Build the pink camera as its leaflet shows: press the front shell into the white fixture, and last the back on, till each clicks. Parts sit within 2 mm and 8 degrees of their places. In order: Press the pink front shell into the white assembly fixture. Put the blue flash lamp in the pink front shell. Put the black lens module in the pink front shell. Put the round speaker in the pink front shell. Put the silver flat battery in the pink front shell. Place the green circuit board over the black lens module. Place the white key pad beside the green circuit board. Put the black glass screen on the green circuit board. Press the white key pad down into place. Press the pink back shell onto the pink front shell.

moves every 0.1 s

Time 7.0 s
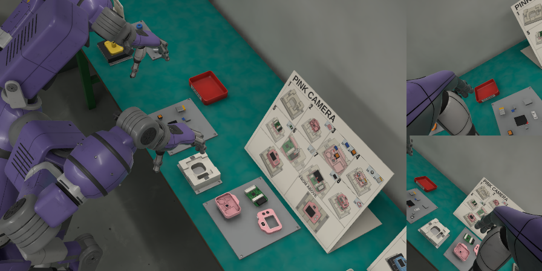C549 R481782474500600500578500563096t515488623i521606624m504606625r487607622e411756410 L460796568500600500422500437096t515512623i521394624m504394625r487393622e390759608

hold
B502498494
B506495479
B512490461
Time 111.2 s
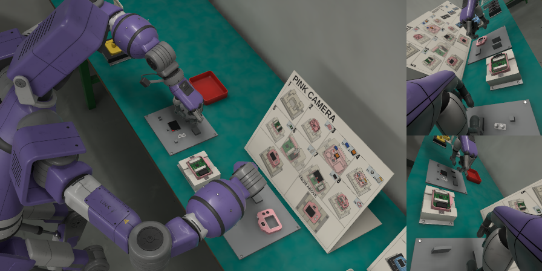C549 R523838487500600501509499600027t516518606i516577608m506543574r490540566e468789415 L487840553500600500420500561008t517469606i518436607m507457574r490460566e412783617

L499513499500520500500m500500501
L499513499500520500500
L499514499500519500500
L499514499500519500500
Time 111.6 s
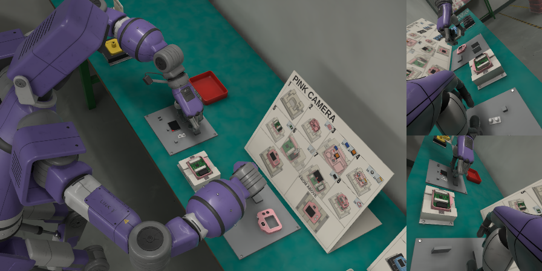C549 R523838487500600501509499600027t516518606i516577608m506543574r490540566e468789415 L487846553500600500441500581008t517469606i518437607m507457575r490460566e414788616

L499514499500519500500e507510493
L499513499500519500500
L499512500500518500500
L500508500500511500500
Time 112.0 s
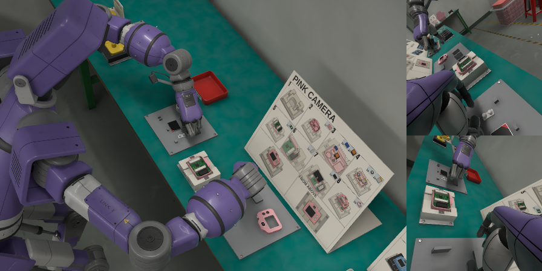C549 R523838487500600501509499600027t516518606i516577608m506543574r490540566e468789415 L486851553500600500464500593008t517469606i518437607m507457575r490460566e417793613

L500503500500504500500
L500500500
hold
L499501500
L494505498
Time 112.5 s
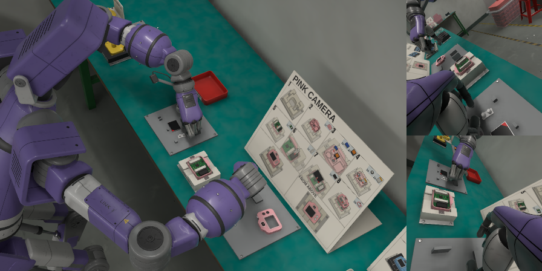C549 R523838487500600501509499600027t516518606i516577608m506543574r490540566e468789415 L486852553500600500465500594008t517469606i518437607m507457575r490460566e417794612

L489510496500501500500
L491513497
L496513499
L499508500
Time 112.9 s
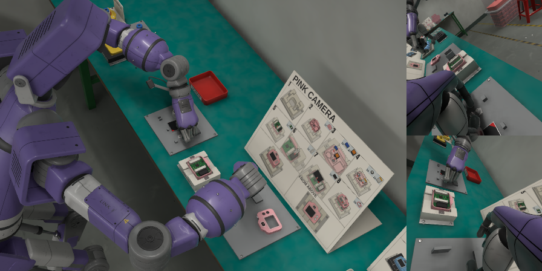C549 R523838487500600501509499600027t516518606i516577608m506543574r490540566e468789415 L483857552500600500466500594008t517469606i518437607m507457575r490460566e416797613

hold
hold
L500500500t500496500i500505500
hold
Li501505500
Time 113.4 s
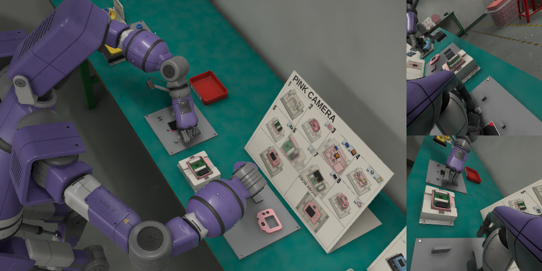C549 R523838487500600501509499600027t516518606i516577608m506543574r490540566e468789415 L483857552500600500466500594003t517466606i518441608m507457575r490460566e415797613

Lt501498500i501505500
Lt500498500i500505500
Li500505500
Lt500501499i500501499m500500499
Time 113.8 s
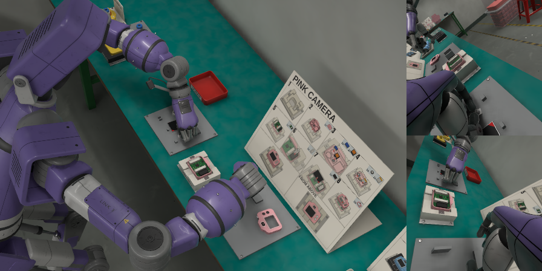C549 R523838487500600501509499600027t516518606i516577608m506543574r490540566e468789415 L483857552500600500466500594000t517465606i519445608m507457575r490460566e415797613

Lt500500499i500501499m500500498r500500499
Lt500499500i500501499m500500497r500500498
hold
L500496500m500500498r500499498
